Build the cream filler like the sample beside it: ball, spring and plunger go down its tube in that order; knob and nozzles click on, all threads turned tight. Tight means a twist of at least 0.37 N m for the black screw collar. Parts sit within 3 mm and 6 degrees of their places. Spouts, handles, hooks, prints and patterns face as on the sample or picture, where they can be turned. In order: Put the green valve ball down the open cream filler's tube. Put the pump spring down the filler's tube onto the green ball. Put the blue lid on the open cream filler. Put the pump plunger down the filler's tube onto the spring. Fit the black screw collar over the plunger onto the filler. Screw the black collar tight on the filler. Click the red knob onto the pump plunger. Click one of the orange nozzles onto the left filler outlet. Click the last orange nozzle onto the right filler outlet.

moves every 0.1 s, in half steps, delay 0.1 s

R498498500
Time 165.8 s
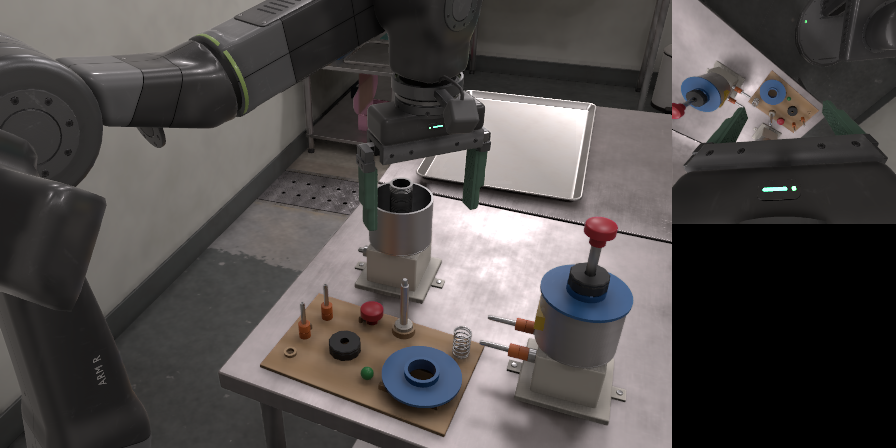C533 R519595398500600500405500470110e441541350

B504496500
B513487500
B524476500
R502504508 B530470500
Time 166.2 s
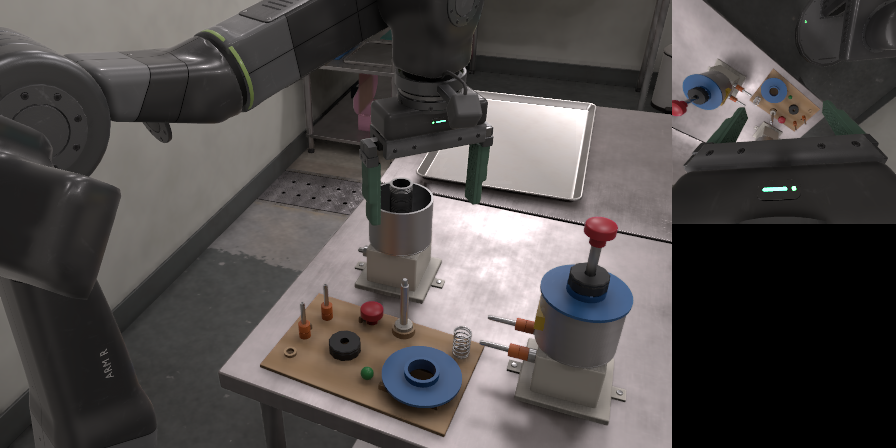C533 R521595402500600500405500470110e442541352

B530470500
B523477500
B511489500
hold
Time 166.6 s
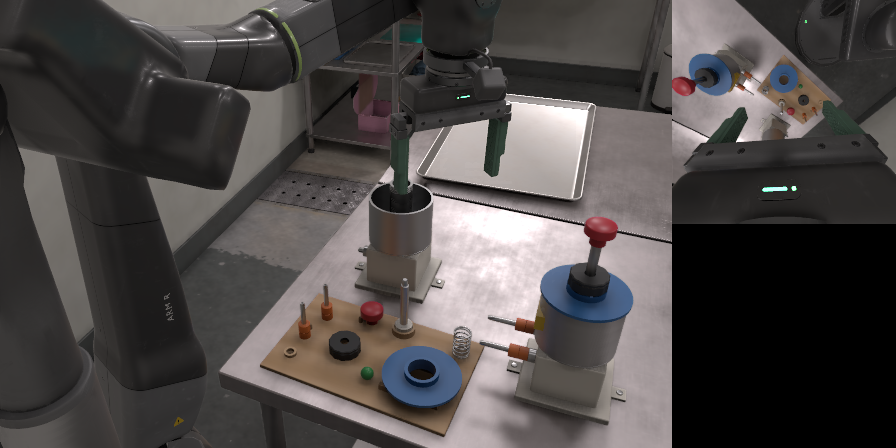C533 R530596419500600499405499470110e451541369

hold
hold
hold
hold
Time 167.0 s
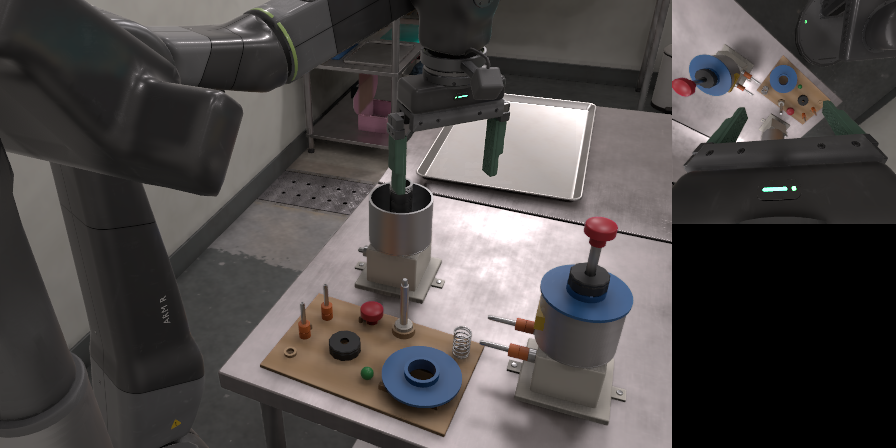C533 R529595417500600500405500470110e450541368

hold
hold
R490522504500494500500
R482548510500488500460
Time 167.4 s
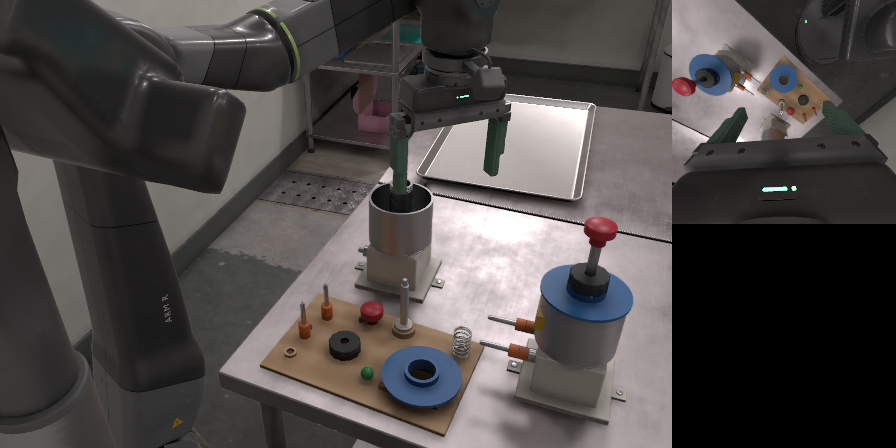C533 R529597417500600500405500468110e450541368

R474574514500480500460
R470590518500476500460
R468598520500474500500
R466600520500474498460
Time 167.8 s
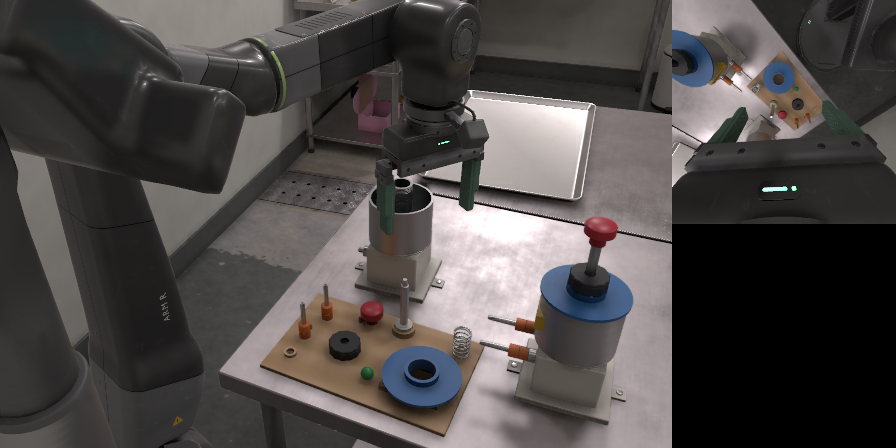C533 R524613421499600500411499455097e449541368

R466602520502474498460
R466602520502472500468
R468602520500472500500
R468602520500474500500
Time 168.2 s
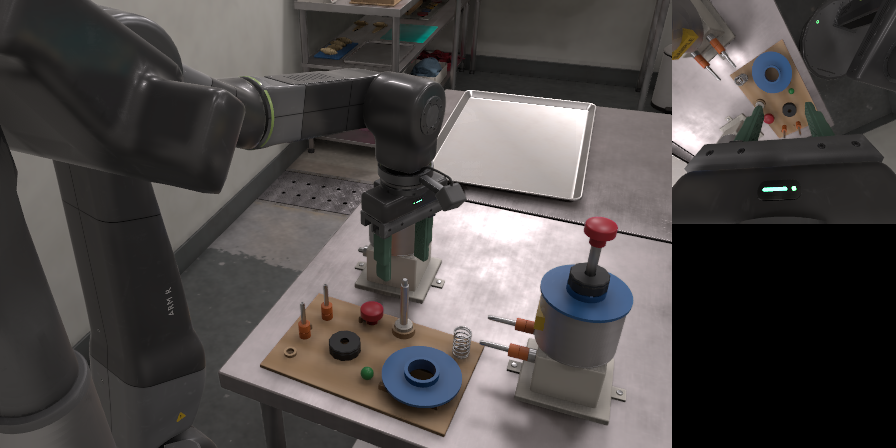C533 R517636425500600500422500437049e450541371

R466600518500474500500
R466600518500474500500
R468602520502474500500
R470602518502474500500
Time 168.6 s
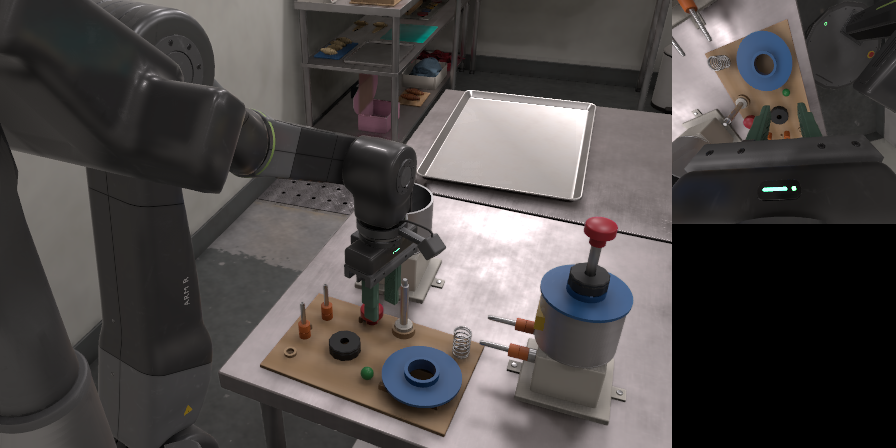C533 R509662430500600500438500422038e457544382

R476598514500476500500
R482590510500480500500
R490568504502486500500
R496546502502490500500
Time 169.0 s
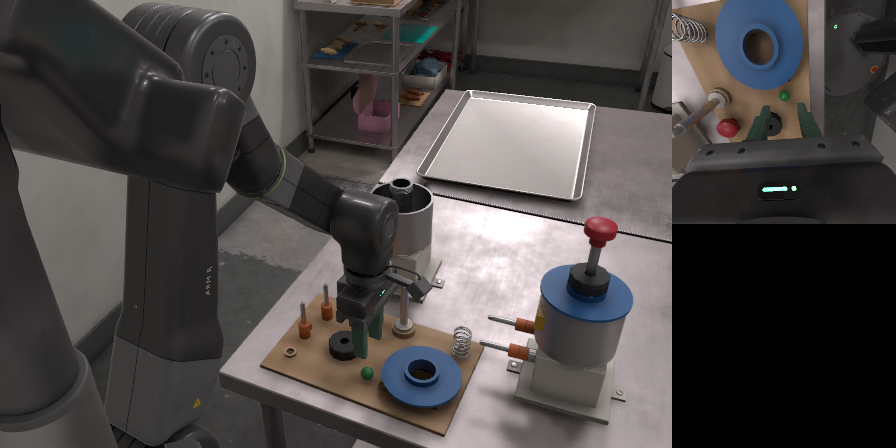C533 R506681433500600500451500413038e463549396

R498526498
R498514498500498498500
R498506500500498498500
hold
